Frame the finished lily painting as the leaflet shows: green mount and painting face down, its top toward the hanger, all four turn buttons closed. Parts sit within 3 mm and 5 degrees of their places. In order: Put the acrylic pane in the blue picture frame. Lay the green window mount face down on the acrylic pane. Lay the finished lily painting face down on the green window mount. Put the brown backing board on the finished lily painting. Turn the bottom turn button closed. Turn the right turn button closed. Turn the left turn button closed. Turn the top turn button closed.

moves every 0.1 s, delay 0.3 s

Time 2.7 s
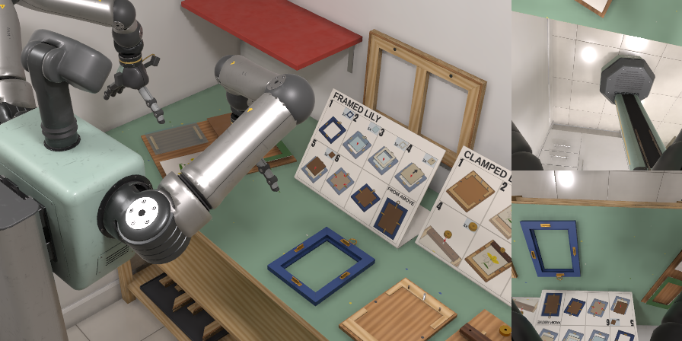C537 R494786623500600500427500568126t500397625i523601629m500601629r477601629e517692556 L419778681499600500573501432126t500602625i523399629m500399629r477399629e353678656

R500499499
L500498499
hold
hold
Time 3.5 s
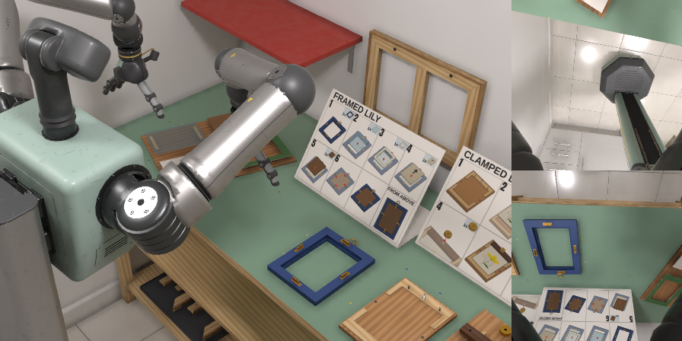C537 R494783623500600500427500568126t500397625i523601629m500601629r477601629e517687556 L419775681499600500573501432126t500602625i523399629m500399629r477399629e353673656

B529521445
B533525437
B536527431
B536527428
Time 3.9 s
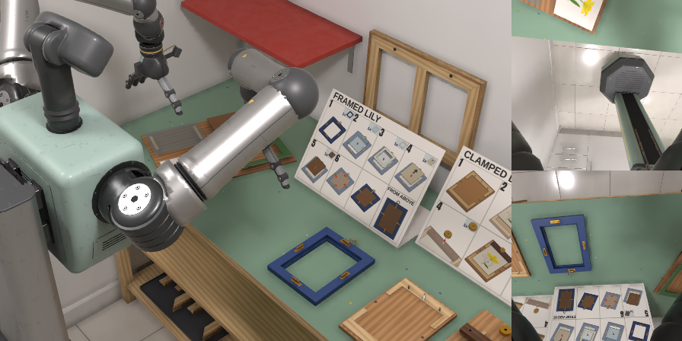C537 R504783622500600501435500576126t500397625i523601629m500601629r477601629e519687554 L436775688500600500565501424126t500602625i523399629m500399629r477399629e366673668

B537527427
B536526430
B532523437
B528521444
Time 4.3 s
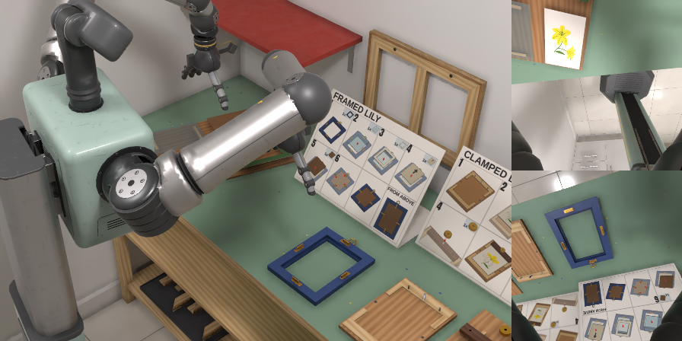C537 R524783618500600500452500588126t500397625i523601629m500601629r477601629e524687548 L471775697499600500547500412126t500602625i523399629m500399629r477399629e397673691

B523518454
B516512468
B509507481
hold
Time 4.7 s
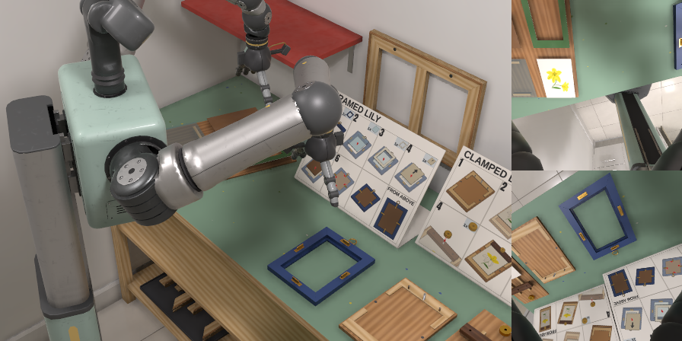C537 R540783610500600500470500595126t500397625i523601629m500601629r477601629e527687540 L503775697499600500530501405126t500602625i523399629m500399629r477399629e431673706

hold
hold
hold
hold
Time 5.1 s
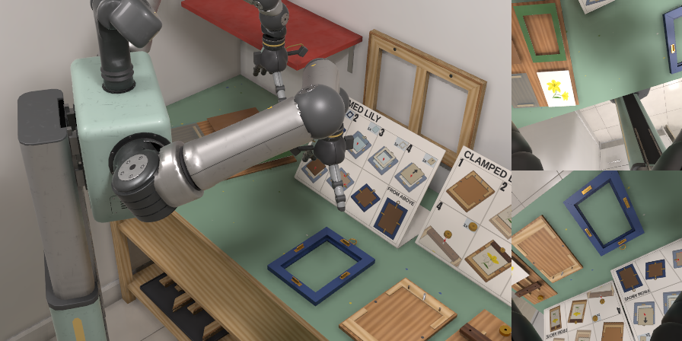C537 R544783607500600500474500597126t500397625i523601629m500601629r477601629e528687538 L511775696499600501525501403126t500602625i523399629m500399629r477399629e442673710

hold
hold
hold
L495503496500497500500t500500501i500501501m500501501r500501501
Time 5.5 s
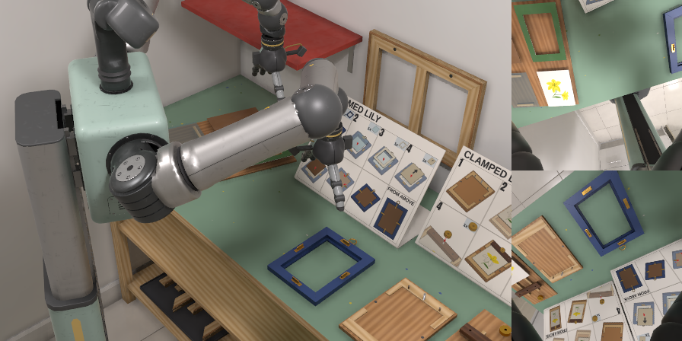C537 R544783608500600500474500597126t500397625i523601629m500601629r477601629e528687538 L511775696499600500526501403126t500602625i523399629m500399629r477399629e442673710

L492510494500492500500t500497503i500505503m500505503r500505503
L487520491500485500500t500493507i500509505m500509505r500509505
L482529488500478500500t500490509i500511507m500511507r500511507
R499500499 L478536488500473501500t500488510i500511508m500511508r500511508
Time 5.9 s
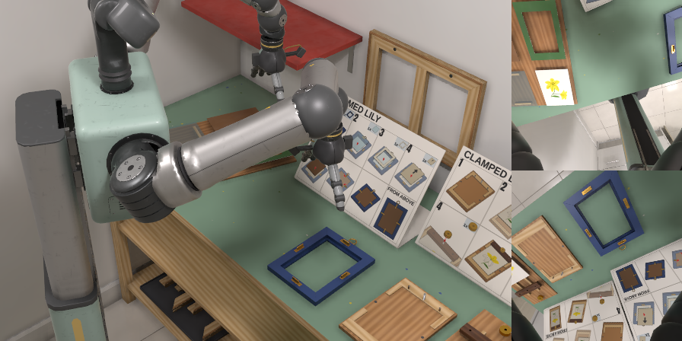C537 R543783608500600500474500597126t500397625i523601629m500601629r477601629e528687538 L510776696499600500529501404126t500602625i523399630m500399630r477399630e442674710

L475540489500469501500t500487509i500512508m500512508r500512508
L476541493500468500500t500487508i500511507m500511507r500511507
L477541497500468500500t500488508i500511507m500511507r500511507
L478540501500468501500t500490506i500505503m500505503r500505503e498529514
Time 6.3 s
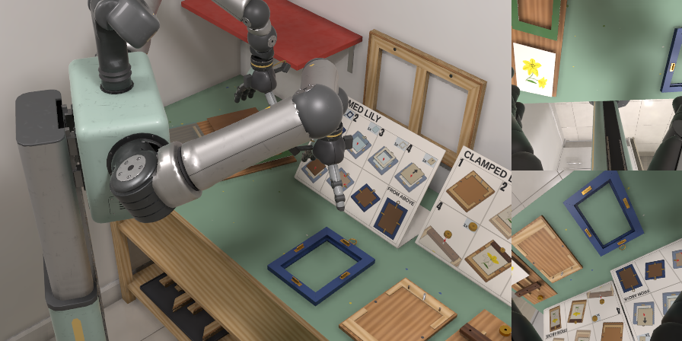C537 R544783608500600500474500597126t500397625i523601629m500601629r477601629e528687538 L502790691498600500560501420126t500592635i523412638m500412638r477412638e442680714

L479539506500468501500t500492505i500505503m500505503r500505503e496530513
L480538511500468500500t500497502i500505502m500505502r500505502
L481537516500468500500t500498501
L481535521500468501500t500501499i500501500m500501500r500501500
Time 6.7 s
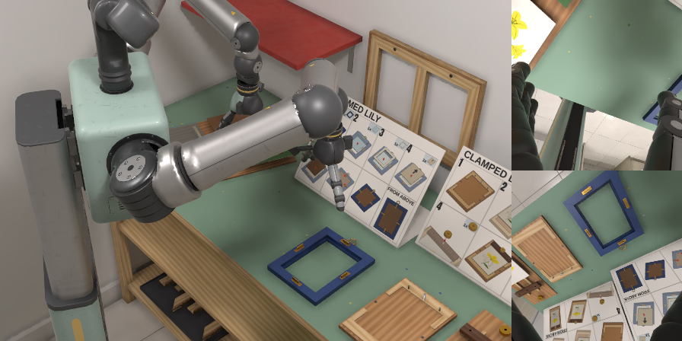C537 R543783608500600500474500597126t500397625i523601629m500601629r477601629e528687538 L492808691498600499591502458126t500579643i523422645m500422645r477422645e441691720

L481533526501468501500t500494502i500504502m500504502r500504502
L481531531501468501500t500501500i500501500m500501500r500501500e483519508
L482528535501468500500t500499500e483514506
L480525539501468500500e481514505
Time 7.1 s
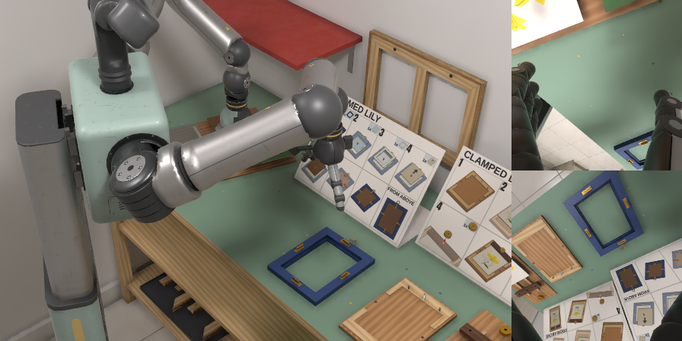C537 R543783608500600500474500597126t500397625i523601629m500601629r477601629e528687538 L484825699497600498600503507126t500577644i523426646m500426646r477426646e436703725

L478521541501468500500t500499500i500499500m500499500r500499500e475517505
L476516541501469500500e471519504
L472513541501468500500e466521502
L468508541501468500500
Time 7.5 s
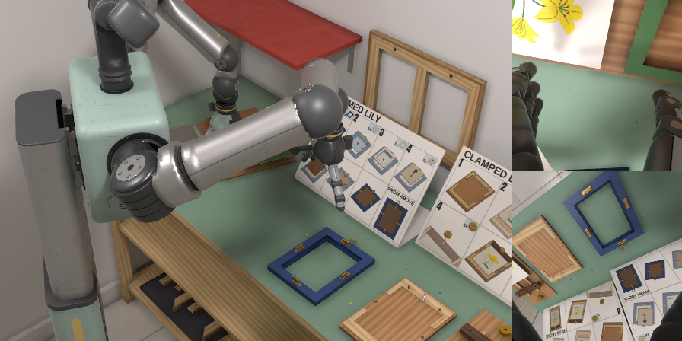C537 R544783608500600500474500597126t500397625i523601629m500601629r477601629e528687538 L475837715498600498585503553126t500575645i523428647m500428647r477428647e427711728

L466505537501468500500e446541495
L462502532501468500500e443551487
L457499529501470501500e450543482
L452497528501470501500e459531481
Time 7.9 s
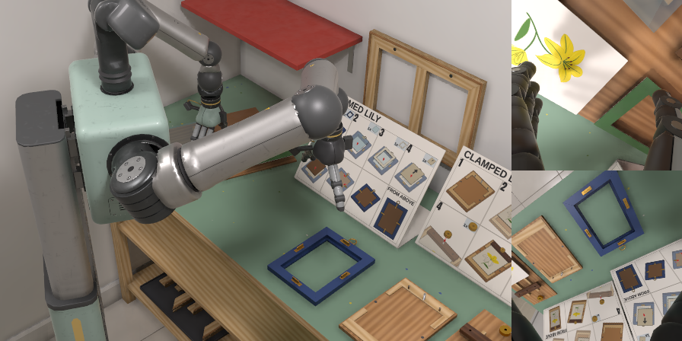C537 R543783608500600500474500597126t500397625i523601629m500601629r477601629e527688538 L463843733499600498550503587126t500575645i523427647m500427647r477427647e409721729

L452495528501468500500
L451494525501469501500
L451494522501471501500
L460497516501477500500
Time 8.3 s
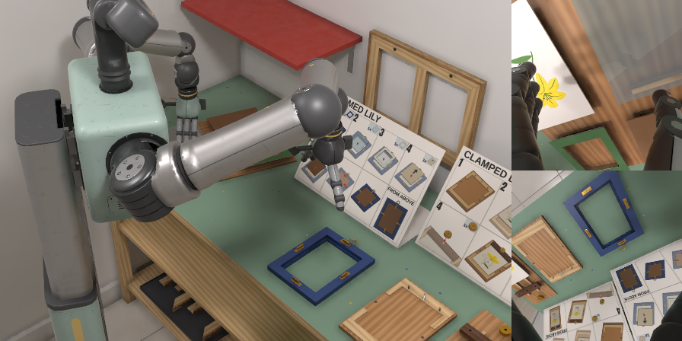C537 R543783608500600500474500597126t500397625i523601629m500601629r477601629e528687538 L444843746500600497504503600126t500575645i523427647m500427647r477427647e386742721

L471501510501484500500
L485502505500492501500
L494502501500497501500
hold
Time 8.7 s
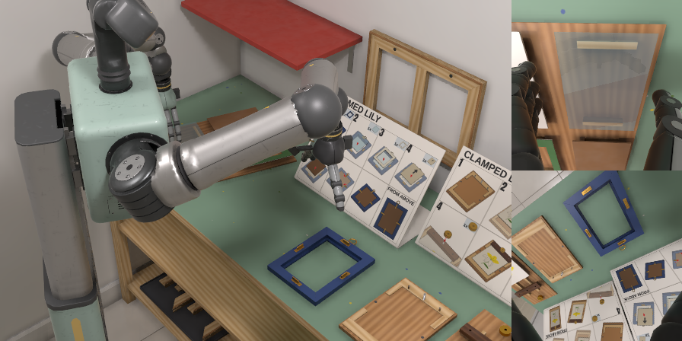C537 R543783608500600500474500597126t500397625i523601629m500601629r477601629e528687538 L426842754501600498465502594126t500575645i523427647m500427647r477427647e373748712

hold
hold
hold
hold
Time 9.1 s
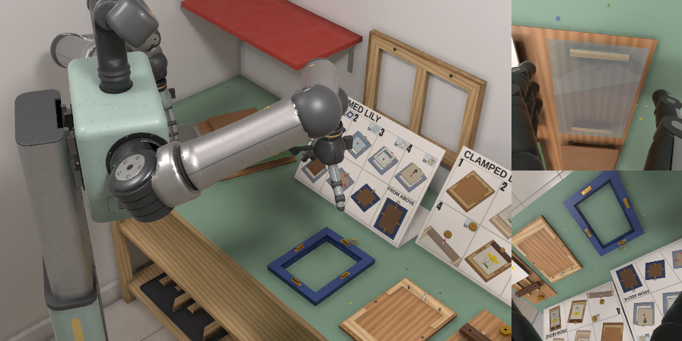C537 R544783608500600500474500597126t500397625i523601629m500601629r477601629e528687538 L423843755500600498460502592126t500575645i523427647m500427647r477427647e371749711

hold
L500497498
hold
hold
hold
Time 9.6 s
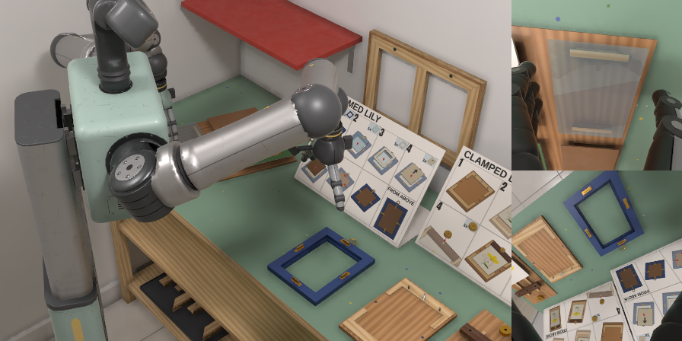C537 R543783608500600500474500597126t500397625i523601629m500601629r477601629e528687538 L423843755500600498461502592126t500575645i523427647m500427647r477427647e371749711

Lt500494500i500488494m500488494r500488494
Li500484492m500484492r500484492
L499499499i500485492m500485492r500485492
Li500490495m500490495r500490495
Li500494497m500494497r500494497
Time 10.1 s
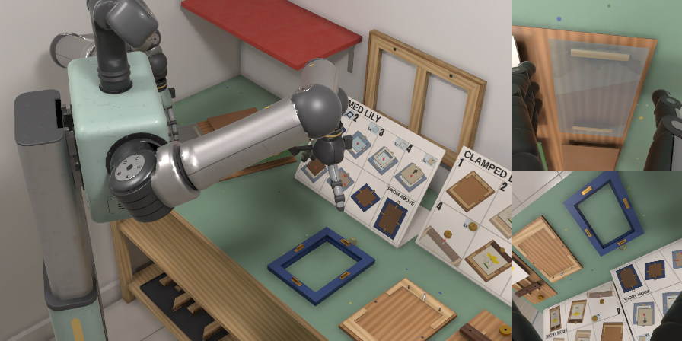C537 R543783608500600500474500597126t500397625i523601629m500601629r477601629e528687538 L423843755500600498461502592126t500573645i523425646m500425646r477425646e371749711

hold
hold
hold
Lt500499501
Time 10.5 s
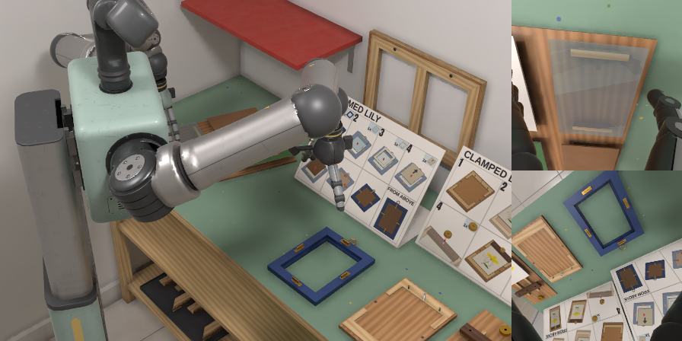C537 R543783608500600500474500597126t500397625i523601629m500601629r477601629e528687538 L423843755500600498461502592126t500569645i523407637m500407637r477407637e371749711

hold
Lt500499500
hold
L499500499
L498503500t500499500
L497508501501501500500
L496514503
L495518503501501501500
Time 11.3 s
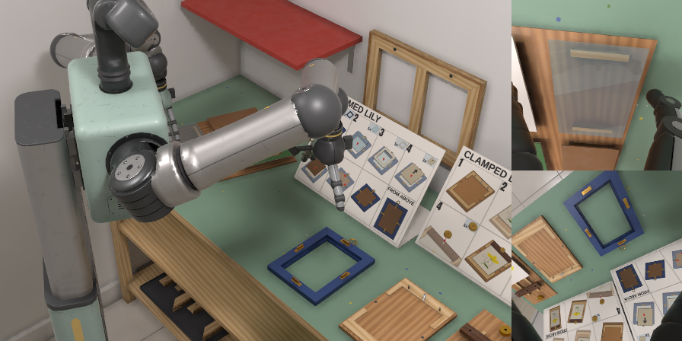C537 R543783608500600500474500597126t500397625i523601629m500601629r477601629e528687538 L423843755500600498461502592126t500568645i523407637m500407637r477407637e371749711

L498517502
L499515500500501500500t500501500
L499511499
L499507498
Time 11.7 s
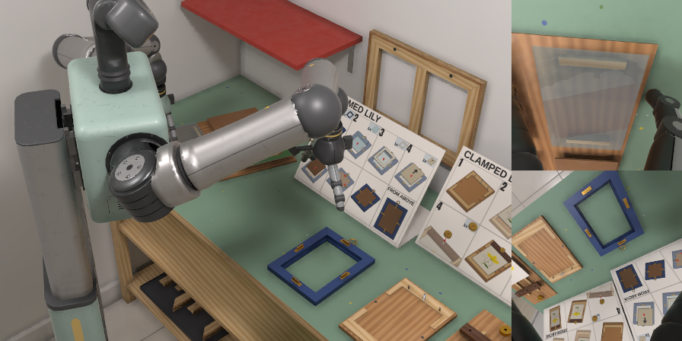C537 R543783608500600500474500597126t500397625i523601629m500601629r477601629e528687538 L421850757499600499462501592126t500567645i523407637m500407637r477407637e372750711

hold
L499500499
hold
hold
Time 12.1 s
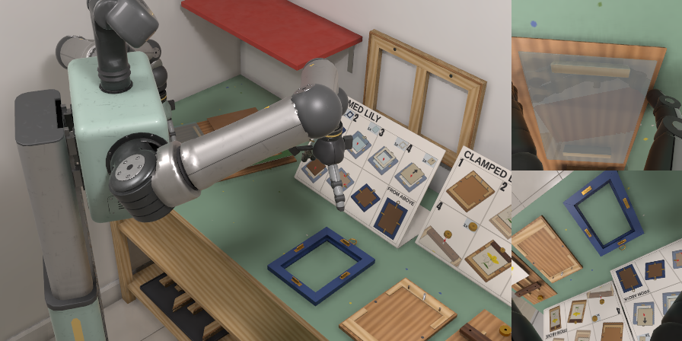C537 R543783608500600500474500597126t500397625i523601629m500601629r477601629e528687538 L421855757499600499463501593126t500568645i523407637m500407637r477407637e374751712

Li500504503m500504503r500504503
Li500512507m500512507r500512507
Li500508504m500508504r500508504
Li500505502m500505502r500505502
Li500505502m500505502r500505502
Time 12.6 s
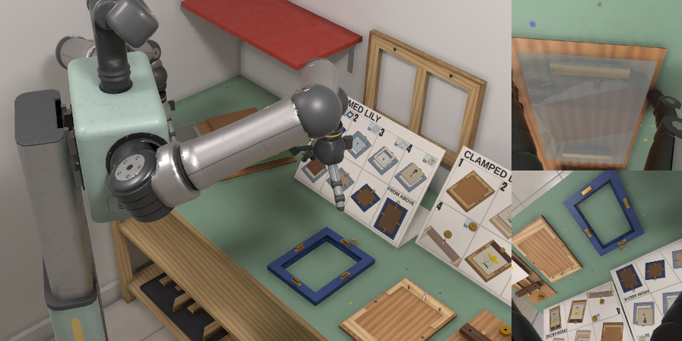C537 R543783608500600500474500597126t500397625i523601629m500601629r477601629e528687538 L421855757499600499463501593126t500568645i523409638m500409638r477409638e374751712

Li500507503m500507503r500507503
Li500507503m500507503r500507503
Li500506502m500506502r500506502
Lt500500499i500505501m500505501r500505501
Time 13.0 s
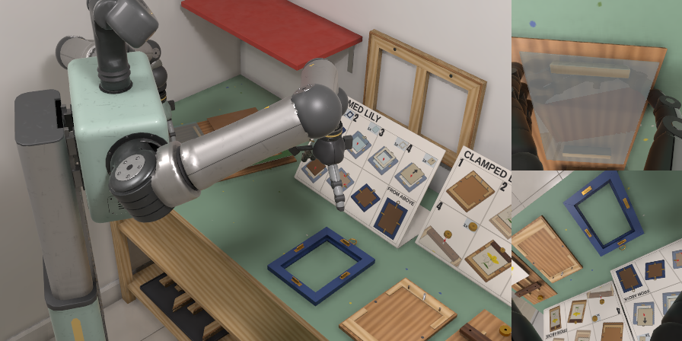C537 R543783608500600500474500597126t500397625i523601629m500601629r477601629e528687538 L421855757499600499463501593126t500568645i523418643m500418643r477418643e374751712

Lt500502498i500505501m500505501r500505501
Lt500504497i500505501m500506501r500506501
Lt500502498i500507502m500507502r500508502
Lt500499500i500508502m500509502r500509502
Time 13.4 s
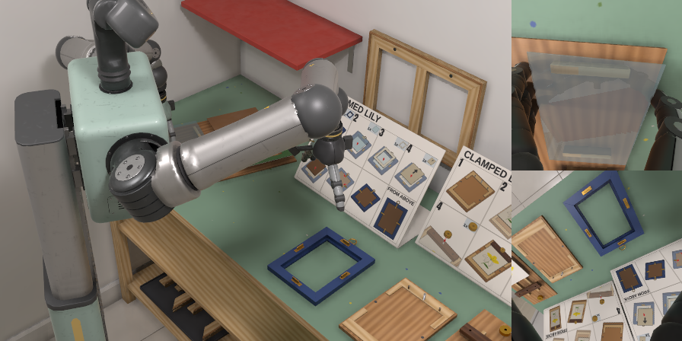C537 R543783608500600500474500597126t500397625i523601629m500601629r477601629e528687538 L421855757499600499463501593126t500570644i523424645m500424645r477424645e374751712

L500495499t500493502i500508501m500509502r500511502
L499492499
L499487498t500489505i500501500m500501500r500501500
L499483498t500479507
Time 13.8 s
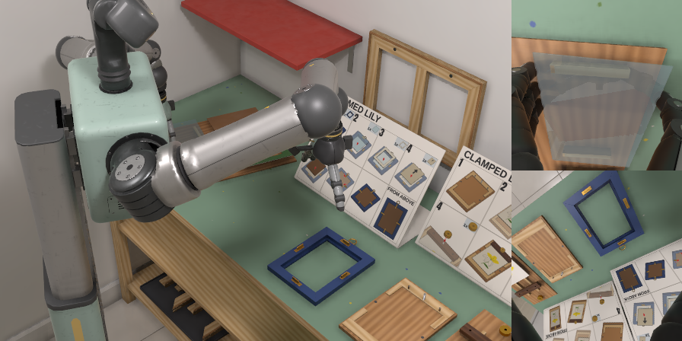C537 R543783608500600500474500597126t500397625i523601629m500601629r477601629e528687538 L421855757499600499463501593126t500575641i523431647m500431646r477431646e374751712

L499482499t500474508r500501501
L499483499t500474507i500504502m500504502r500505503
L499489498t500474506i500509504m500510503r500511504
Lt500477505i500514505m500516505r500515505
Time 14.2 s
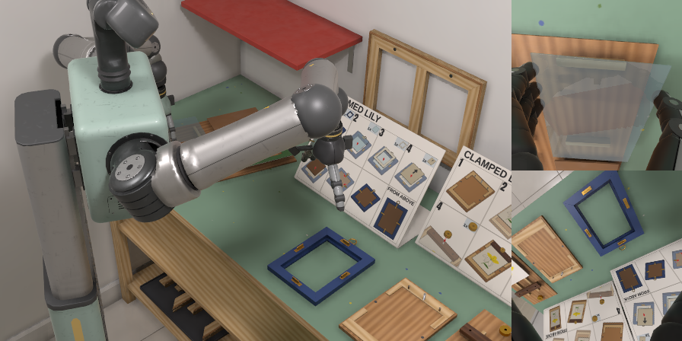C537 R543783608500600500474500597126t500397625i523601629m500601629r477601629e528687538 L421849757499600499463501593125t500572644i523429645m500429645r477429645e373750711

hold
hold
R500499497 L500496499
R501499496 L501493497
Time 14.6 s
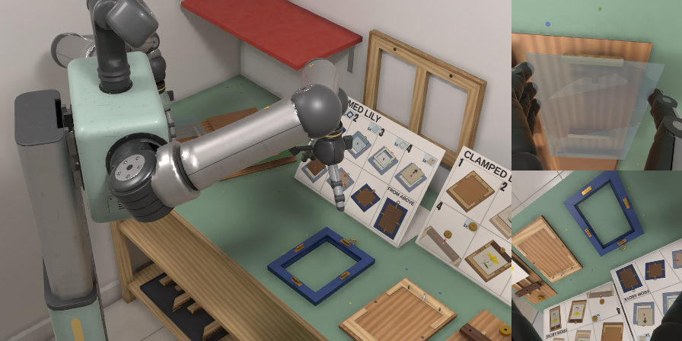C537 R543783608500600500474500597126t500397625i523601629m500601629r477601629e528687538 L421846757499600499463501593125t500569646i523426645m500427645r477426645e372749711

R502499493 L506491490500500498500
R504500490 L512491480499499497500
R505500488 L520492469499498495500
R505499488 L527494459499498493500
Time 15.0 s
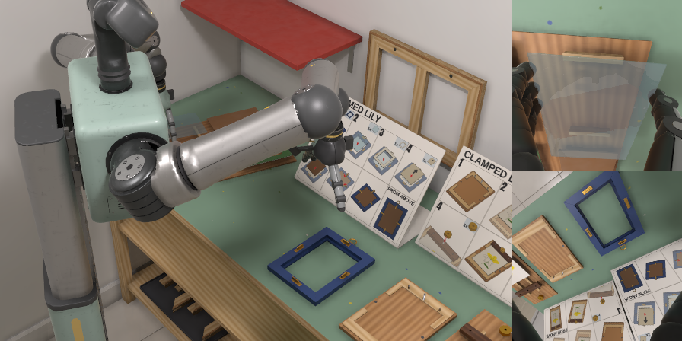C537 R544783607500600500474500597126t500397625i523601629m500601629r477601629e528687538 L422844756500600499463501593125t500570646i523427646m500428645r477427646e371748711

R505499487 L530496455498498493500e494510491
R506499487 L531497455498498493500
R506500488 L531498455498499493500
R506500488 L531498456497499493500
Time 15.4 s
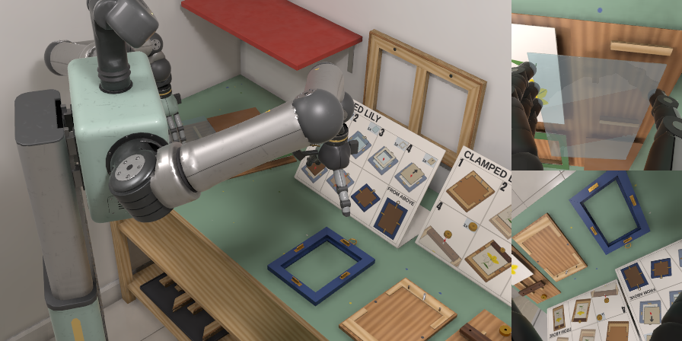C537 R547783602500600500474500597126t500397625i523601629m500601629r477601629e528687534 L432842742508600498460505592125t500570646i523428646m500428645r477427646e368752707

R506500487 L530498456497498493500
R506499487 L530498455497498494500
R505499487 L530498455497498494500
R505499487 L530498455497498494500
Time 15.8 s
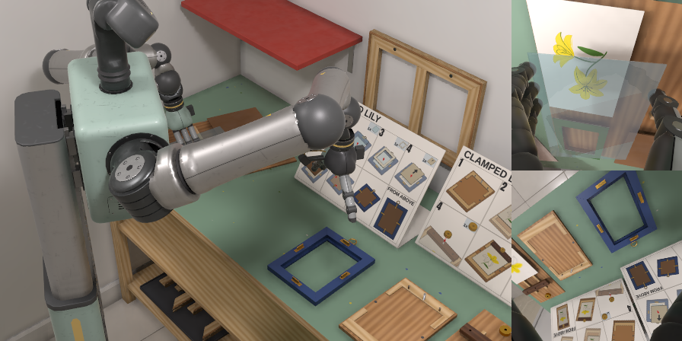C537 R550783597500600500474500597126t500397625i523601629m500601629r477601629e528687530 L447841723518598495459512590125t500570646i523428646m500428645r477427646e366757703

R506500487 L529498455497498495500
R506500488 L530497455497498495500
R506499488 L531497455497498495500
R506499487e498497494 L530498455497498496500
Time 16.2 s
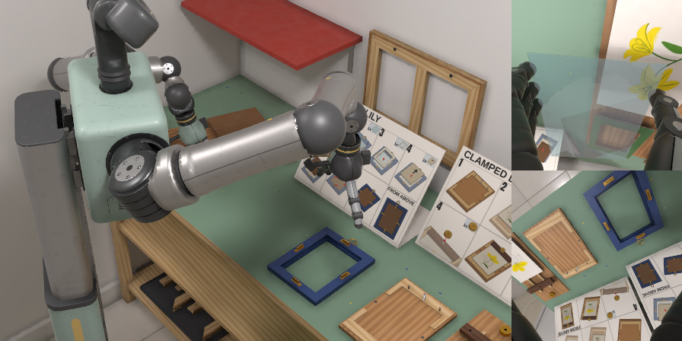C537 R553783592500600501474500597126t500397625i523601629m500601629r477601629e528688526 L461841703526596492457519588125t500570646i523428646m500428645r477427646e369762702

R506500487 L529497455497497497500
R506499487 L530496454496497497500e533515508
R506499488 L529496454496498498500e538514508
R506499488 L529496454496498499500e544516506
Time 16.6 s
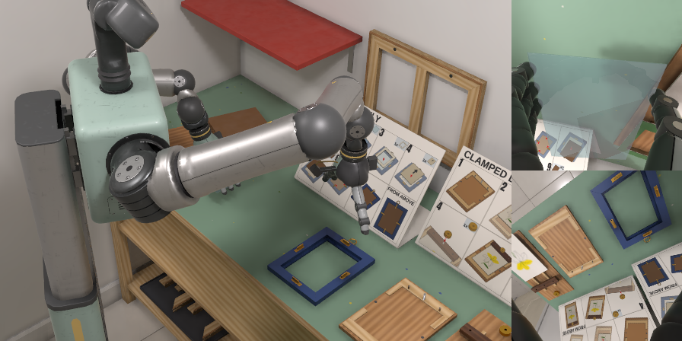C537 R556783587500600500474500597126t500397625i523601629m500601629r477601629e528687522 L475840683532594489455525586125t500570646i523428646m500428645r477427646e378769704

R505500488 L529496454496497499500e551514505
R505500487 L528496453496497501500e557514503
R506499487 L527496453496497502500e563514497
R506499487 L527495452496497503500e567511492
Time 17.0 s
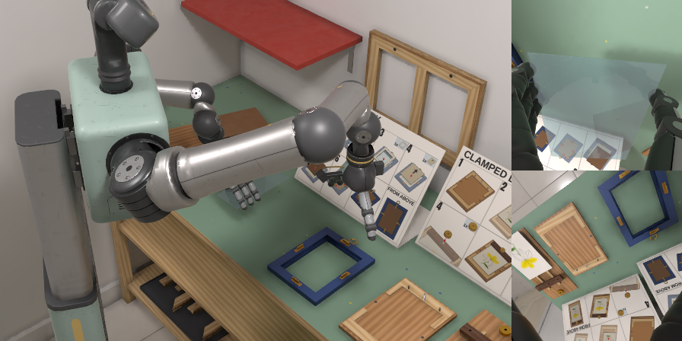C537 R559783583500600500474500597126t500397625i523601629m500601629r477601629e528687519 L487839666535593486452531583125t500570646i523428646m500428645r477427646e395776707

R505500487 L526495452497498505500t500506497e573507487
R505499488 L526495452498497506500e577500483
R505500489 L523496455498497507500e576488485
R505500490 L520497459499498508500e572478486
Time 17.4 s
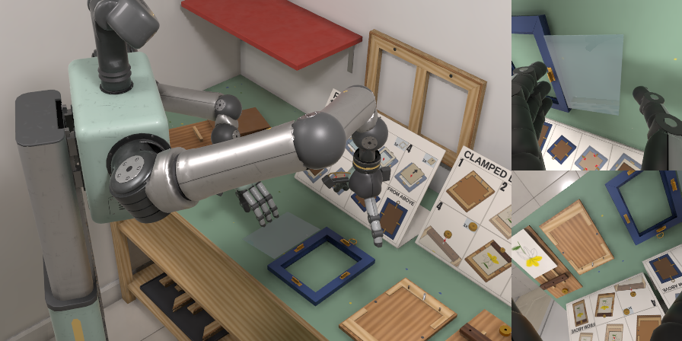C537 R562783577500600500474500597126t500397625i523601629m500601629r477601629e527687516 L501838643533593482447534578093t500551650i523438649m500440649r477439649e421781707

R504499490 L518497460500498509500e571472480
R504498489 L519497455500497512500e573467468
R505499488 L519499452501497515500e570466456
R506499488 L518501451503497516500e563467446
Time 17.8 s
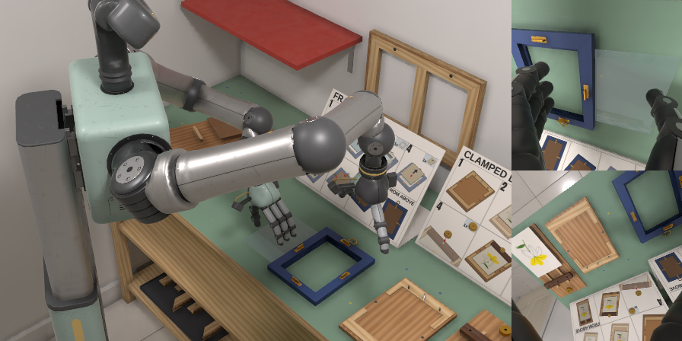C537 R565784573500600500474500597126t500397625i523601629m500601629r477601629e527687513 L511837624523595482440529575109t500568645i523440649m500442649r477440650e454777700

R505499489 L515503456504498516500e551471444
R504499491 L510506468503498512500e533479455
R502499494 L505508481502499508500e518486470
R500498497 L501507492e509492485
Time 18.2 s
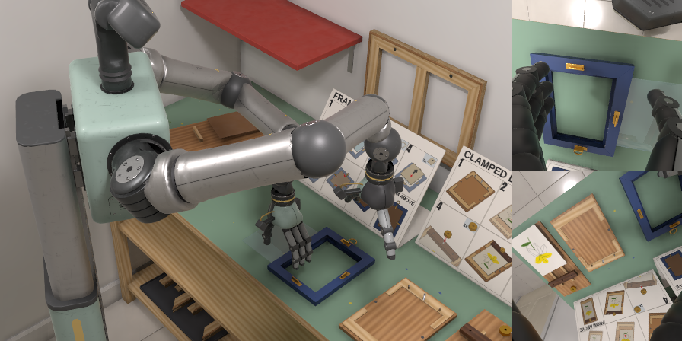C537 R568784568500600501474500597126t500397625i523601629m500601629r477601629e526687510 L520838604502599486432512573110t500569645i523440649m500442649r477440650e485763682

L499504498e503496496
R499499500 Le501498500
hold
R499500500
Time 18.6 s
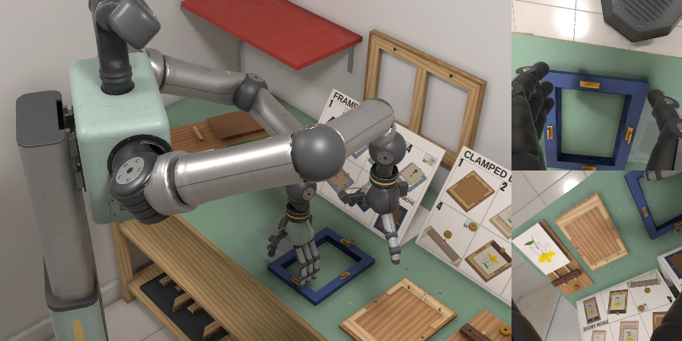C537 R569783565500600501474499597126t500397625i523601629m500601629r477601629e526687508 L522841597492599489431503572110t500569645i523440649m500442649r477440650e495756668

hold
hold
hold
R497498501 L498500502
